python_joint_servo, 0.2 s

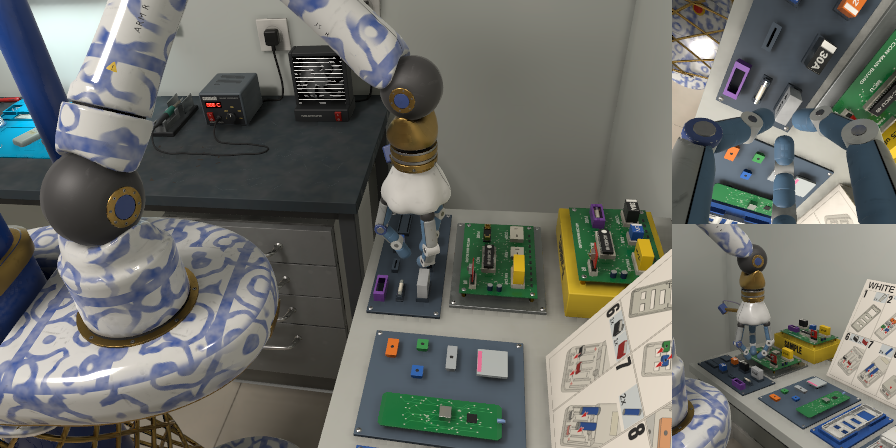R joints -66 36 -56 120 43 46 -11, 423 136 80, 0 1 -100, 99 -11 0, 18, tips 0 -18 146, 14 8 146, -15 9 146. Torso joints 521. Base. Camera 446 -527 629, -16 79 -59, 99 12 -11
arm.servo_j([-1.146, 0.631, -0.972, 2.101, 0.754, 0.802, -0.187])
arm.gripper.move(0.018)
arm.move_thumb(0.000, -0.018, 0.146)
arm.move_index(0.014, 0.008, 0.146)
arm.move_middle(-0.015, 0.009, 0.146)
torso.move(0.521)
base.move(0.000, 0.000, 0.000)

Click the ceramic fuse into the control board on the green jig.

arm.servo_j([-1.125, 0.643, -0.898, 2.188, 0.825, 0.697, -0.242])
arm.gripper.move(0.006)
arm.move_thumb(0.000, -0.017, 0.146)
arm.move_index(0.014, 0.008, 0.147)
arm.move_middle(-0.014, 0.008, 0.146)
